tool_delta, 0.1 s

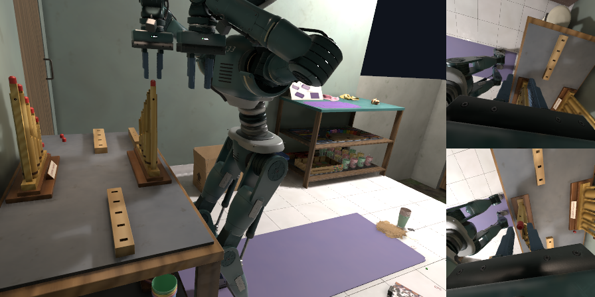R -204 93 881, 0 100 1, -91 0 -41, 27. L -53 91 736, 0 100 1, -91 0 -42, 31. Base. Camera 456, 3 33 94, 100 -8 0

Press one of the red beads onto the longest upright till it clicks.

R500500503 L500500500 B500500500
